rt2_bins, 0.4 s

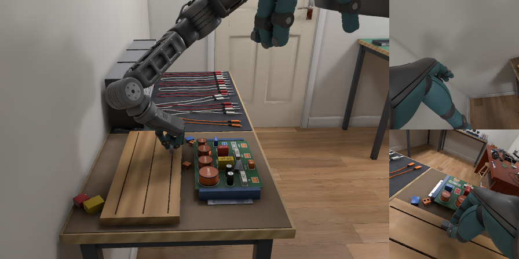R 420 -254 56, -11 -23 -97, -91 42 0, 0, tips 15 35 124, 16 57 125, 6 44 68, -10 41 59. L 449 242 459, 0 0 -100, -100 0 0, 96, tips 15 12 123, 21 -106 124, 4 -106 125, -13 -107 122. Base. Camera 702 497 514, -38 -81 -45, -90 43 -1

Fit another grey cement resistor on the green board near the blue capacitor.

0 120 130 139 128 128 126 255 128 128 128 128 128 128 128 128 125 128 129 126 128 128 128 128 128 128 0 128 128 128 128 128 128 128 128 128 128 128 128 128 128 128
